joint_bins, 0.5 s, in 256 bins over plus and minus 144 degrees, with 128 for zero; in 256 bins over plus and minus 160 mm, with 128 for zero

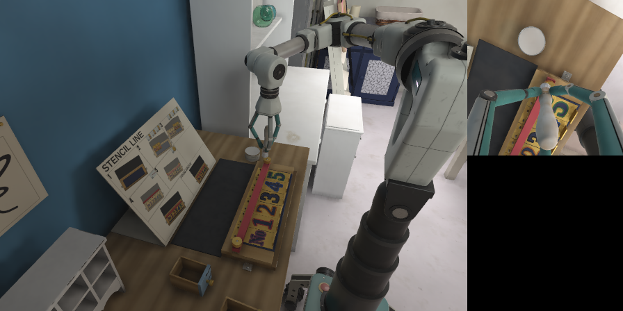R joints 80 57 -92 116 -100 83 59, 411 -193 111, 1 0 -100, -100 0 -1, 16, tips 0 -13 198, 12 7 199, -13 8 199. Torso joints 410. Base. Camera 176 634 716, 32 -73 -60, -92 -39 -2

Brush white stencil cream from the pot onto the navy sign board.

125 126 127 129 124 126 132 1 128 128 128 128 128 128 128 128 128 128 128 128 128
